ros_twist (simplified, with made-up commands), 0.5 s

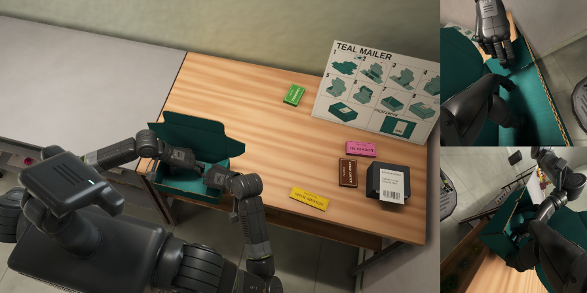R 370 -157 828, 42 3 -91, -3 100 2, 37, tips 15 23 124, 24 77 125, 6 73 124, -10 41 63, -22 39 57. L 381 -30 797, 1 0 -100, -26 97 0, 71, tips 15 -6 125, 23 -91 126, 6 -92 125, -9 -40 65, -21 -39 58. Base. Camera -88 -335 1969, 45 16 -88, 28 -96 -4

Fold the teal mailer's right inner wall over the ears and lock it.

right_twist: {linear: {x: 0.004, y: -0.001, z: -0.015}, angular: {x: -0.43, y: -0.01, z: -0.20}}
right_gripper: {position: 0.027}
right_thumb: {thumb_x: 0.000, thumb_y: 0.010, thumb_z: -0.002}
right_index: {index_x: -0.002, index_y: -0.009, index_z: 0.000}
right_middle: {middle_x: 0.000, middle_y: -0.006, middle_z: 0.000}
right_ring: {ring_x: 0.000, ring_y: 0.000, ring_z: 0.000}
right_little: {little_x: 0.000, little_y: 0.000, little_z: 0.000}
left_twist: {linear: {x: 0.000, y: 0.000, z: 0.000}, angular: {x: 0.00, y: 0.00, z: 0.00}}
left_gripper: {position: 0.076}
left_thumb: {thumb_x: 0.000, thumb_y: 0.000, thumb_z: 0.000}
left_index: {index_x: 0.000, index_y: 0.000, index_z: 0.000}
left_middle: {middle_x: 0.000, middle_y: 0.000, middle_z: 0.000}
left_ring: {ring_x: 0.000, ring_y: 0.000, ring_z: 0.000}
left_little: {little_x: 0.000, little_y: 0.000, little_z: 0.000}
cmd_vel: {linear: {x: 0.000, y: 0.000}, angular: {z: 0.000}}
